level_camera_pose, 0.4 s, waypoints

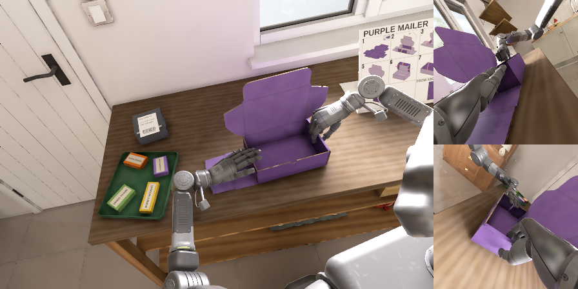R 254 715 597, -19 98 -4, -96 -20 -20, 5, tips 16 33 124, 16 62 126, 6 43 72, -10 41 66, -22 39 59. L -12 778 503, 59 79 18, -68 61 -41, 29, tips 56 -104 74, 26 -142 98, 4 -153 102, -17 -144 98, -40 -122 85. Base. Camera 770, -11 75 65, 99 14 0
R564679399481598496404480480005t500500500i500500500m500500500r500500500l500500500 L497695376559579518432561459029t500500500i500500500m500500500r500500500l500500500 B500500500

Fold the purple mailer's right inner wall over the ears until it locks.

R562680399511599502403511480000t500506500i500497500m500501502l501500500 L497699375557581515430557457014i500511511r495505506
